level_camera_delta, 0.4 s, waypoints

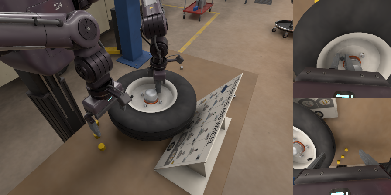R -131 416 322, -1 100 1, -55 0 -84, 110. L 34 507 563, -1 100 0, 5 0 -100, 18. Base. Camera 664, -3 71 71, 100 4 0

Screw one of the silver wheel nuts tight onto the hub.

R500500500 L500500500500511500515 B500500500
